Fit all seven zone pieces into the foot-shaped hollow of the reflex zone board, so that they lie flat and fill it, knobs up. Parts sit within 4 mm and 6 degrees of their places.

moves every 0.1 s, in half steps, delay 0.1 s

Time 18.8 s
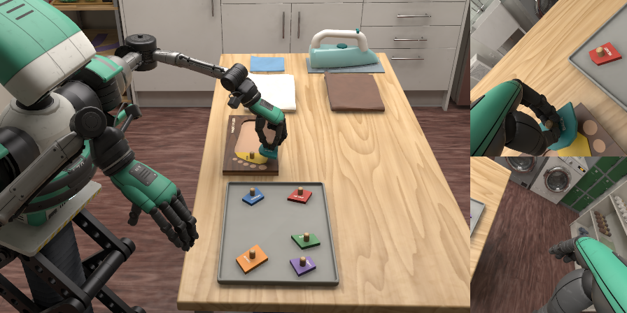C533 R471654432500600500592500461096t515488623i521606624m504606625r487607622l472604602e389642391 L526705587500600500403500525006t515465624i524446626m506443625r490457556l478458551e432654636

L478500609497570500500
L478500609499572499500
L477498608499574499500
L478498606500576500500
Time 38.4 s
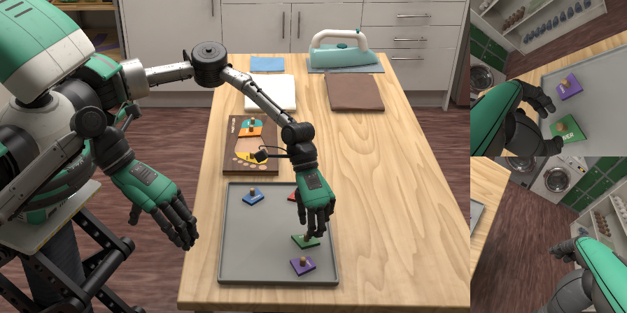C533 R471654432500600500592500461096t515488623i521606624m504606625r487607622l472604602e389641391 L544711498500600500466500594035t515478624i524428625m506429625r490460566l478461560e486643584

L500528497i500504500e502508494
L500528500t500497500i500504500m500505500e502504494
L500522500t500497500i500504500m500505500
L500512500i500504500m500505500
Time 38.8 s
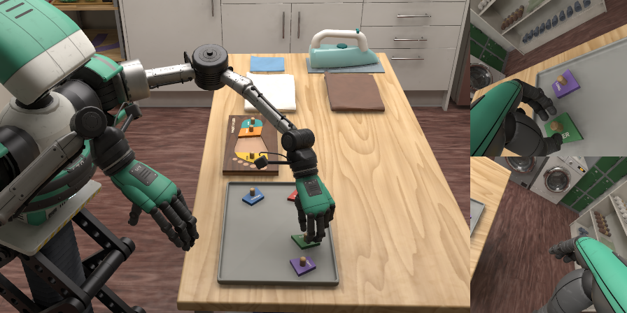C533 R471654432499600500592500461096t515488623i521606624m504606625r487607622l472604602e389642391 L544716497500600500466500594026t515474624i524433625m506434625r490460566l478461560e487645583

Lt500497500i500504500m500505500
Li500504500m500505500
Lt500497500i500505500m500505500
L500500500t500497500i500505500
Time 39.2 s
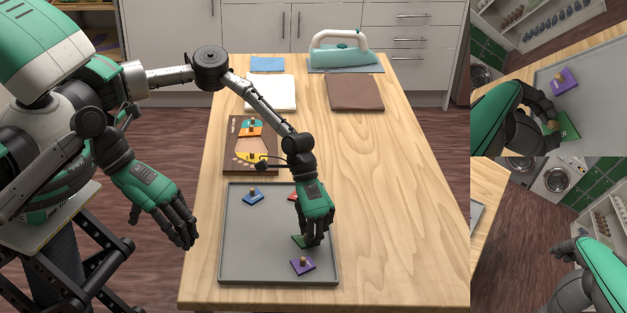C533 R471654432500600500592500461096t515488623i521606624m504606625r487607622l472604602e389641391 L544718497500600500466500594017t515471624i524438625m506441625r490460566l478461560e487645582

Lt500497500i500504500
Lt500496500
hold
Li500502499m500501499
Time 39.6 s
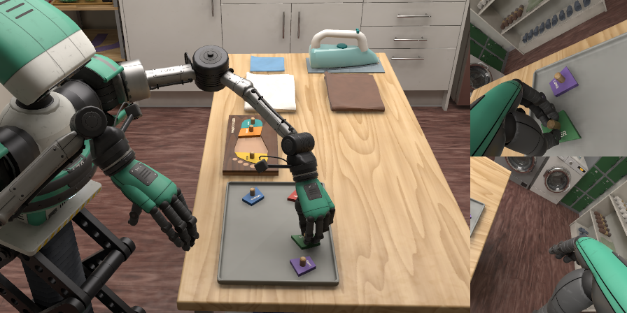C533 R471654432500600500592500461096t515488623i521606624m504606625r487607622l472604602e389641391 L544718497500600500466500594010t515468624i524443626m506444625r490460566l478461560e487645582

Lt500496499i499504499m500503499r500500497l501499498
hold
Lt500495499i499505499m500503500r500500497l501500497
L500492500t501494498r500500497l500500498
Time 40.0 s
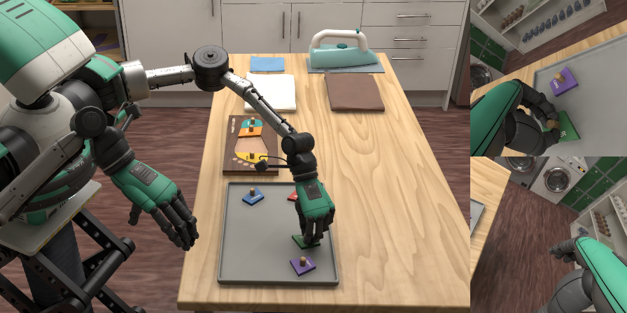C533 R471654432500600500592500461096t515488623i521606624m504606625r487607622l472604602e389641391 L544718497500600500466500594007t515467624i524443626m506446624r490460564l479460558e487645582

L500480500i499505498m500502499l500500498
L496464507500498500500t501493498i499506498m500502499r500500497l500500498
L493452520500494500500l501499498
L486450543500486500500
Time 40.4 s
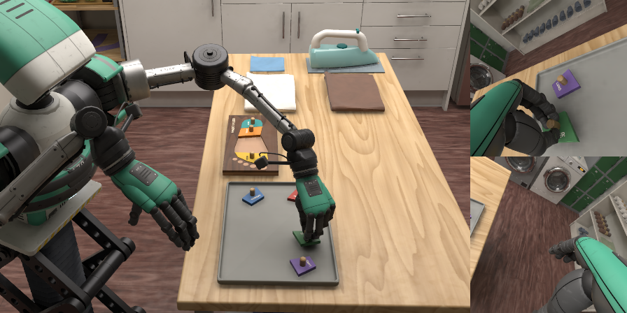C533 R471654432500600500592500461096t515488623i521606624m504606625r487607622l472604602e389641391 L544714498500600500466500594006t515466624i524444626m506447624r490460561l479460555e486644583

L479458569500478500500r500499498l500499498
L470474597499468501500t502492498m500503499e456468592
L463486614499462501500r500499498l500499498e443488607
L459494624500458503500t503492498e429512613
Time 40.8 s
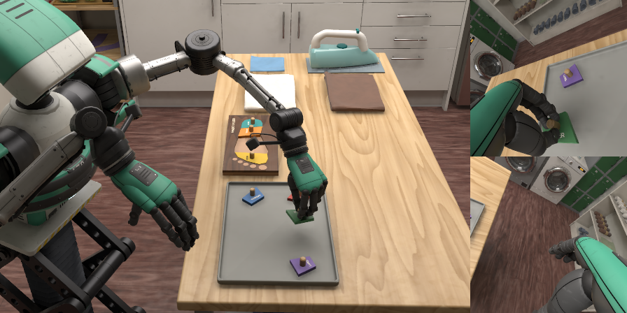C533 R471654432500600500592500461096t515488623i521606624m504606625r487607622l472604602e389641391 L540706510501600500453500588005t514466624i524444626m506447625r490459558l478459553e480638597

L458500626500458503500i498506498r500499499e422538610
L459500627501458501500r500499499e410550599
L459500627501458501500
L461500628501456501500
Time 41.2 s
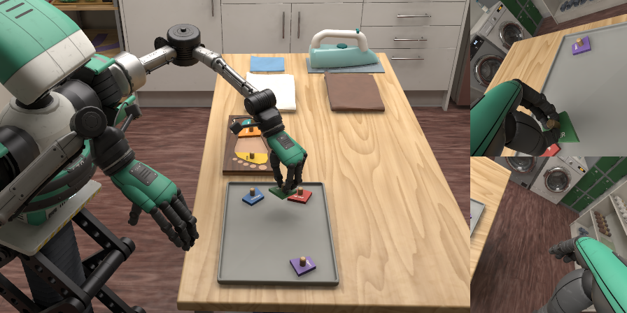C533 R471654432500600500592500461096t515488623i521606624m504606625r487607622l472604602e389641391 L532705535500600499430501571005t515466624i524444626m506448624r490458557l478458552e464643619

L461500628500456503500
L461502628500458503500
L461502628501458501500
L461502628503458503500e388556527
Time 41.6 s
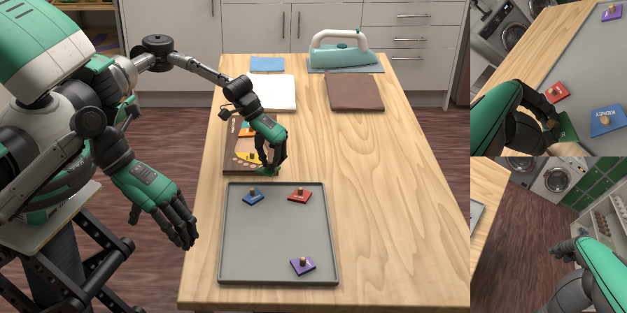C533 R471654432500600500592500461096t515488623i521606624m504606625r487607622l472604602e389641391 L524705560500600498412501547005t515466624i524444626m506448624r490458556l478458552e442655633

L462500630503458503500
L462500630500458503500
L461502631500456503500e402532499
L462504624501458501500e413528492
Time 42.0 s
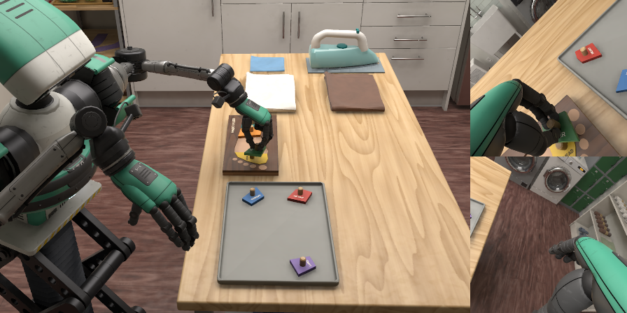C533 R471654432500600500592500461096t515488623i521606624m504606625r487607622l472604602e389641391 L516705586501600498402501519005t515466624i524444626m506448624r490458556l478458552e420665636

L466506611501464501500e430522489
L474512589503472503500e446512492
L482518562501480501500e467508492
L491524535501488501500t502493498m500501499r500499500
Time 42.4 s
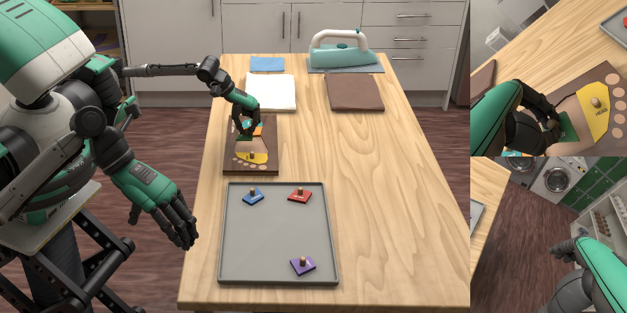C533 R471654432500600500592500461096t515488623i521606624m504606625r487607622l472604602e389641391 L509706608501600498400500494005t515466624i524444626m506448624r490458556l478458552e405670634

L495526514t502495499i499506498
L500520503r500500501l500500501
L500510500m500501500
L500502500
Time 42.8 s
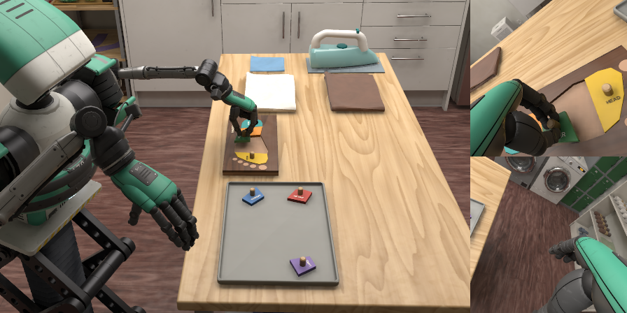C533 R471654432500600500592500461096t515488623i521606624m504606625r487607622l472604602e389641391 L508711612500600499401500489006t516467624i524444626m506448624r490457557l478458552e402670634

hold
hold
L500500503499496499500
L499502504497492495500
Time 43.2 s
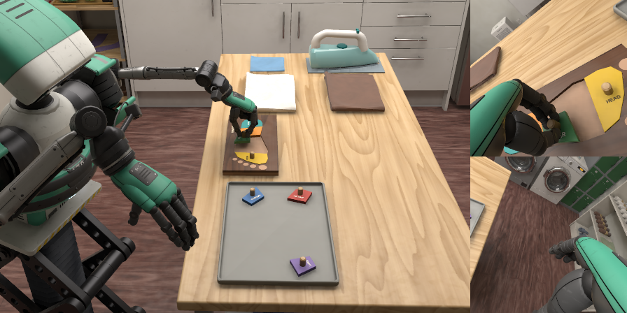C533 R471654432500600500592500461096t515488623i521606624m504606625r487607622l472604602e389641391 L508711612500600499401500489006t516467624i524444626m506448625r490458557l478458552e402670634

L499504507495492493500t502493498
L499504507497492495500
L500506503
L500508500499498499500i499506498
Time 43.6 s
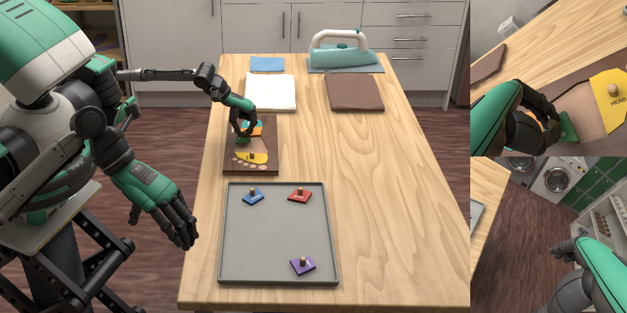C533 R471654432500600500592500461096t515488623i521606624m504606625r487607622l472604602e389641391 L508712614504600496402503483006t516466624i524444626m506448625r490458557l478458552e400671633

L500510500
L499510501t502493498l500500499
L499508501
L499506501t502492498i498507498r499499499e500506497
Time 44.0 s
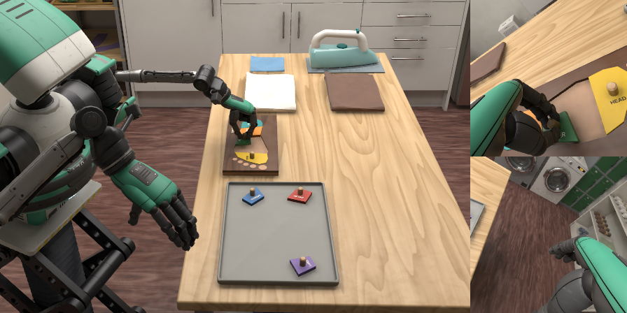C533 R471654432500600500592500461096t515488623i521606624m504606625r487607622l472604602e389641391 L508714613504600496402504483005t516466624i524444626m506448625r490458557l478458552e399671633

L499506501m500502499e494508498
L497504503500498500500
L499504501
L500504500
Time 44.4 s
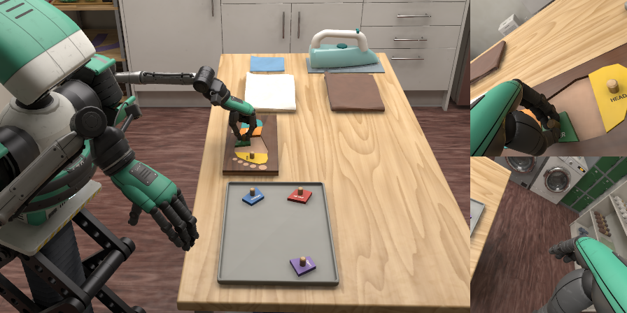C533 R471654432500600500592500461096t515488623i521606624m504606625r487607622l472604602e389641391 L507715614504600496402504482005t516466624i524444626m506448625r489457557l478458552e399672632

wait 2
Lt501496499i499503499m500501500
L500506500t500501500i500501500m500501500
L500504500i500499500m500499500
L500502500t500502500i500498500m500498500
Lt500502500i500498500m500497500
L500500500t500503500i500497500m500496500
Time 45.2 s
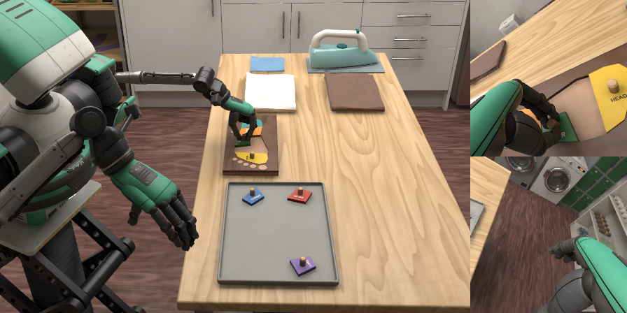C533 R471654432500600500592500461096t515488623i521606624m504606625r487607622l472604602e389641391 L507715614504600496402504482008t516468624i524442626m506447625r489457557l478458552e399672632

L500498500t500510500i501487499m500487500r500500502l500500501
L500494500t500516500i499484498m500484500r500502506l501502505
L500488500t500515500i499489499m500487501r500501504l500501504
L500482497500502500500t500504500i499497500r501503504
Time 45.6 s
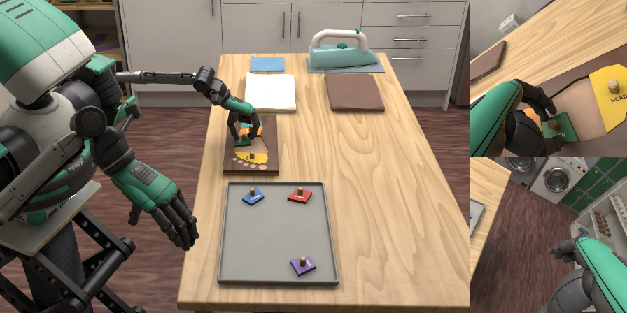C533 R471654432500600500592500461096t515488623i521606624m504606625r487607622l472604602e389641391 L508714614504600496402503482034t515480624i524429625m506432625r490458561l478460555e399672633

L502474489500506500500t500497501i500501501r501502504l501501503
L507470471500510500500t500494500r500501503
L513474440500520500500r500500502l501501503e532498507
L520484411501528501500e549494511
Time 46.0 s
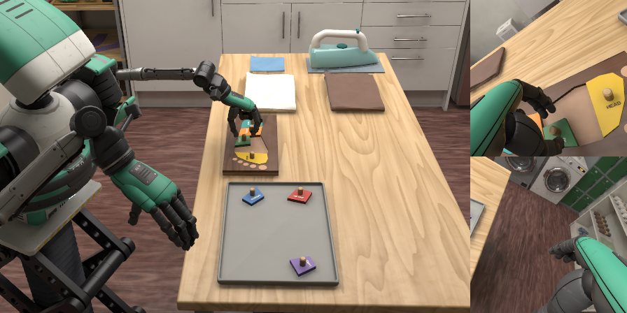C533 R471654432500600500592500461096t515488623i521606624m504606625r487607622l472604602e389641391 L508709610504600496401504487035t515479624i523429626m506429625r490460565l479461558e400671633

L526492387501538501500e569486513
L528498372501542501500r500499501e584474513
L532498365500546500500e597468508
L530500364501546499500e606462501
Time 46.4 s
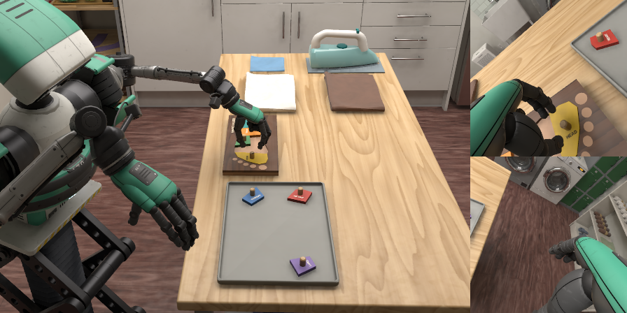C533 R471654432500600500592500461096t515488623i521606624m504606625r487607622l472604602e389641391 L514708587502600496401502513034t515478624i523429626m506429625r490460566l479461559e414668636

L532498365501546499500
L530498364501544501500
L532498365501544501500
L532498365500544500500
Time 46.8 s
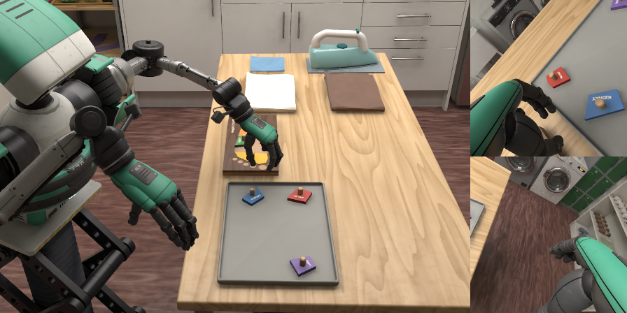C533 R471654432500600500592500461096t515488623i521606624m504606625r487607622l472604602e389641391 L520708560500600497410501543034t515478624i523429626m506429625r490460566l479461559e437658634

L532500365500546497500
L532498365500546497500
L533498363501544499500
L533498363500544500500
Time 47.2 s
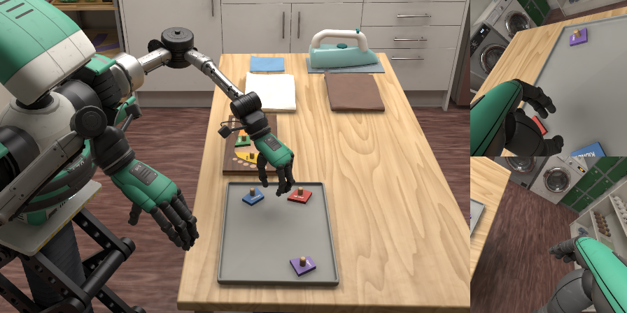C533 R471654432500600500592500461096t515488623i521606624m504606625r487607622l472604602e389641391 L527708532500600499428501569034t515478624i523429626m506429625r490459566l479461559e461646622

L533498361499546499500
L534496362499546499500
L534496362500544497500e566502374
L534498365500544497500e554514369
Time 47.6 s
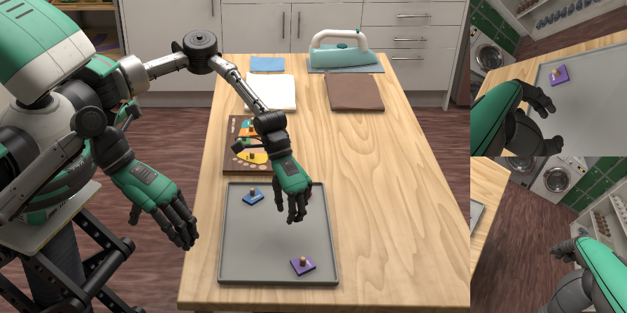C533 R471654432500600499592500461096t515488623i521606624m504606625r487607622l472604602e389641391 L533708505499600500453500588034t515478624i523429626m506429625r490459566l479461559e479641600

L531502375500542497500e541526373
L526506392499536499500e526536387
L518510422497526497500e515528411
L511514451497516497500e506522442
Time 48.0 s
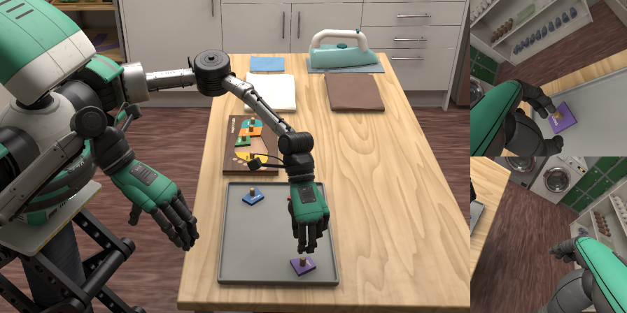C533 R471654432500600500592500461096t515488623i521606624m504606625r487607622l472604602e389641391 L539709481499600501479499598034t515478624i523429626m506429625r490459566l479461559e488645575

L506508478e503514473
L502504494
hold
hold
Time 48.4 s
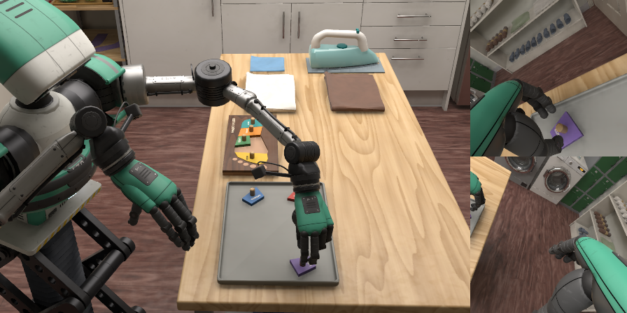C533 R471654432500600500592500461096t515488623i521606624m504606625r487607622l472604602e389641391 L540711477500600500483500599034t515478624i523429626m506429625r490459566l479461559e489648567

hold
L500510500t500496501i500506500m500505500
L500520500
L500528500t499496500i500506500m500505500
L500526500t499494500i500506500m500505500
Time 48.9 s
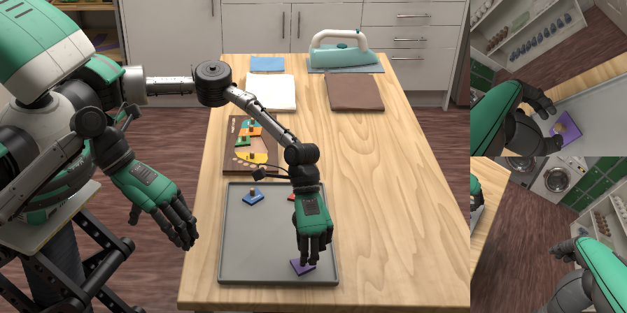C533 R471654432500600500592500461096t515488623i521606624m504606625r487607622l472604602e389641391 L540713477500600500483500599027t516475625i523433626m506433625r490459566l479461559e489649567

L500522500t500494500i500506500m500505500
L500514500t500495500i500506500m500505500
Lt500494500i500506500m500505500
Lt500495500m500505500
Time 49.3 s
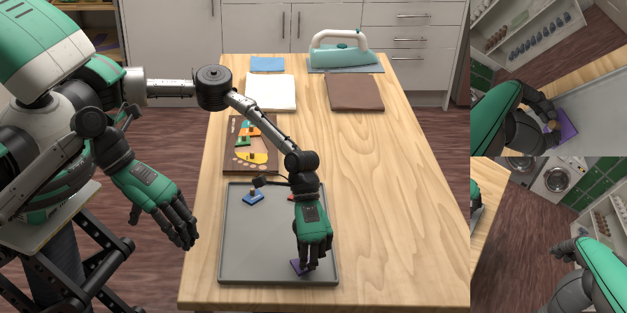C533 R471654432500600500592500461096t515488623i521606624m504606625r487607622l472604602e389641391 L540717477500600500483500599014t515469625i523440626m506439626r490459566l479461559e489652566

Lt500498499i500502499m500501499
Lt501495498i499504498m500501499r500500499l500500499
Lt501491497i499506498m500502499r500500497l500500497
Lm500503499l501500497
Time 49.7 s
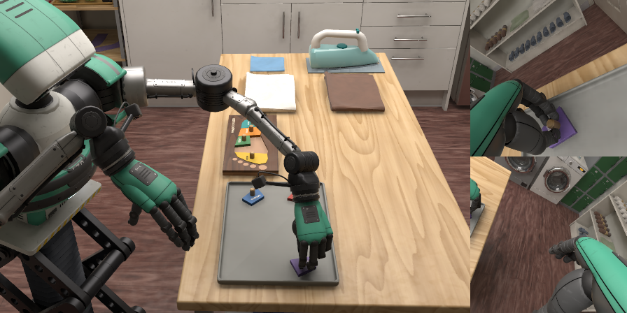C533 R471654432500600500592500461096t515488623i521606624m504606625r487607622l472604602e389641391 L540718477500600500483500599009t515466624i524443626m506442625r490459566l479461559e489652566

Li499506498r500500497
Li499507498m500502499r500500497l501499498
Ll500500498
Lt502492498r500500497l500500498
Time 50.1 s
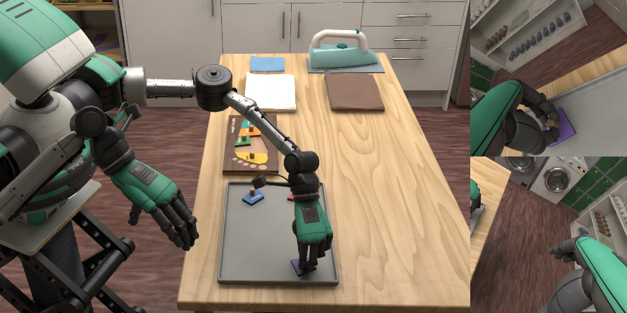C533 R471654432500600500592500461096t515488623i521606624m504606625r487607622l472604602e389641391 L540718477500600500483500599006t514465624i524443626m506444624r491460562l479461556e489652566

Ll500500498
L499492501t503492498r499500497l500499498
L499480501
L498464506500496500500
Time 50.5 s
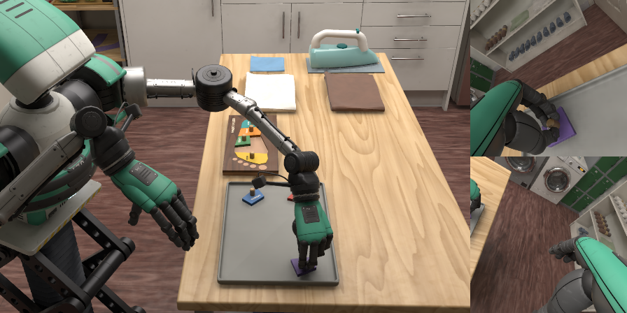C533 R471654432500600500592500461096t515488623i521606624m504606625r487607622l472604602e389641391 L540717477500600500483500599006t514465624i525443626m506445624r490460559l479460553e489652567

L497452516500490500500i498507497r500499498l500499499
L491450537500476500500e495450551
L484458563501460501500
L478472588501444501500r500498499l500499499
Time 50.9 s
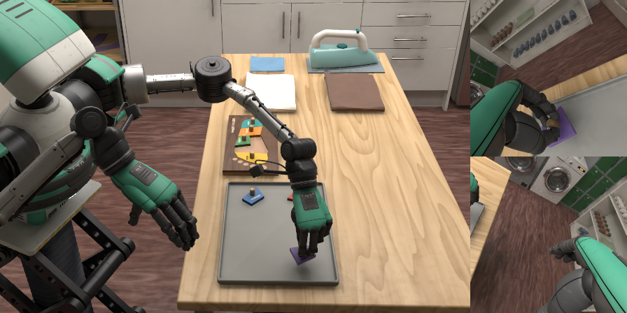C533 R471654432500600500592500461096t515488623i521606624m504606625r487607622l472604602e389641391 L539709480500600500476500597006t515465624i524443626m506445624r490459557l478459552e488646572

L474486605500432500500
L470494612500426500500
L470498612499424501500e458488596
L471500611499424501500
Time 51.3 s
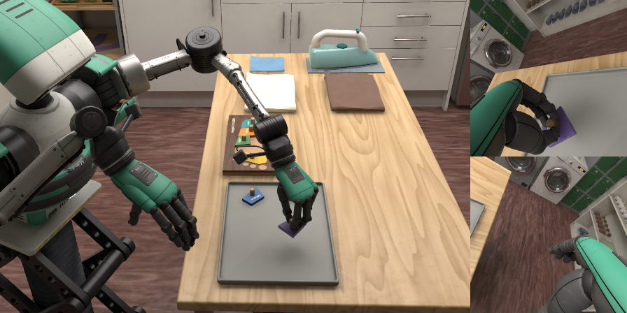C533 R471654432500600500592500461096t515488623i521606624m504606625r487607622l472604602e389641391 L534705500501600500437501578005t515465624i524443626m506445624r490457556l478458551e482634592

L473500612501424501500
L473500612503424500500
L473500612503424500500e460530563
L471500614501424501500
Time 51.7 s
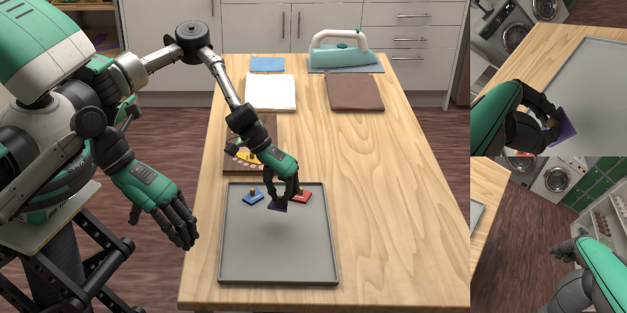C533 R471654432500600500592500461096t515488623i521606624m504606625r487607622l472604602e389641391 L528705522501600499407501536005t515465624i524443626m506445624r490457556l478458551e473637609

L473500615501424501500
L473502615503422503500
L473502615503422503500
L473500615503424503500
